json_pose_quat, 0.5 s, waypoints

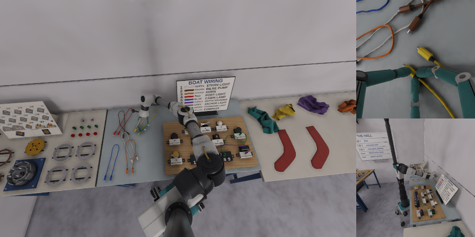R 593 -59 0, -29 56 -78, 36 -69 -63, 9, tips 0 -16 199, 8 3 198, -8 4 198. Base. Camera 33 -45 1104, 38 -27 -89, -59 -81 0
{"arm": {"position": [0.593, -0.059, 0.000], "rotation": [0.326, -0.916, -0.222, 0.079], "gripper": 0.009, "thumb": [0.000, -0.016, 0.199], "index": [0.008, 0.003, 0.198], "middle": [-0.008, 0.004, 0.198]}, "base": [0.000, 0.000, 0.000]}

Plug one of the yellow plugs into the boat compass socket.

{"arm": {"position": [0.592, -0.058, 0.013], "gripper": 0.000, "thumb": [0.000, -0.015, 0.199], "index": [0.002, 0.003, 0.197], "middle": [-0.003, 0.004, 0.197]}}
